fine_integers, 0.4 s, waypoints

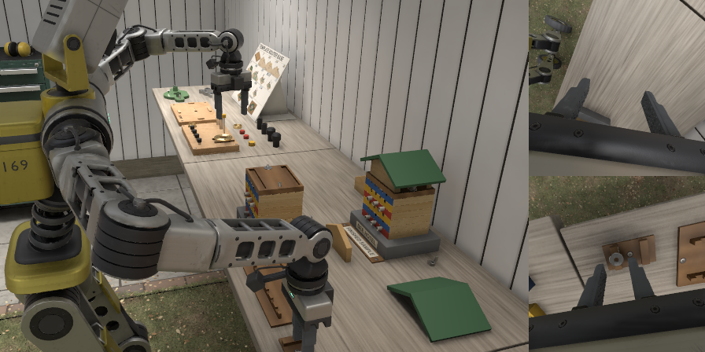R 382 -456 46, 1 0 -100, 3 100 0, 32. L 470 305 232, 0 0 -100, 97 25 0, 74. Base. Camera 85 -1072 666, 31 86 -41, 94 -33 1
38161,-45591,4609,463,31311,24,3220,47033,30519,23173,19275,24795,18,7378,0,0,0

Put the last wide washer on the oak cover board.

38020,-45584,2233,562,31422,25,3220,47030,30520,23172,19275,24795,17,7378,23,0,-1
